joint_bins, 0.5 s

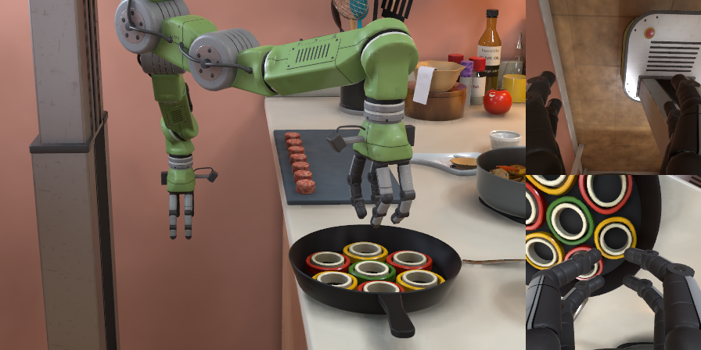R joints 39 -3 65 43 49 -133 -102, 438 -490 993, 0 0 -100, -36 93 0, 24, tips 18 -20 146, 18 20 145, -18 19 146, -18 -20 146. L joints 86 -57 49 59 16 -59 20, 86 283 679, 0 0 -100, 0 -100 0, 126, tips 18 74 147, 18 -74 147, -18 -74 147, -18 74 147. Torso joints 828. Base. Camera 211 -1710 1455, 4 95 -31, 100 -4 0

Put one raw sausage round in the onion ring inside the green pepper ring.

75 116 144 121 123 134 189 54 128 128 128 128 128 128 128 128 128 128 128 128 128 128 128 128 128 128 128 255 128 128 128 128 128 128 128 128 128 128 128 128 128 128 128 128
